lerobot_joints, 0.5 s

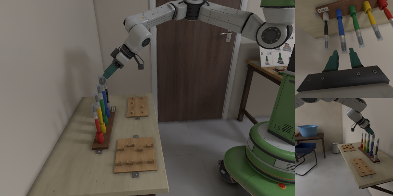R joints 67 107 -106 80 -106 43 -127, 958 -323 242, 65 -31 -69, 44 90 0, 35. Torso joints 389. Camera 1158 489 526, -39 -80 -46, -89 46 -4
{"j1.pos": 67.3, "j2.pos": 107.2, "j3.pos": -105.8, "j4.pos": 80.2, "j5.pos": -106.1, "j6.pos": 43.2, "j7.pos": -126.7, "grip.pos": 38, "t1.pos": 388.8}

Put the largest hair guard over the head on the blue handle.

{"j1.pos": 79.5, "j2.pos": 109.3, "j3.pos": -95.0, "j4.pos": 102.1, "j5.pos": -112.3, "j6.pos": 53.2, "j7.pos": -117.1, "grip.pos": 38, "t1.pos": 388.5}
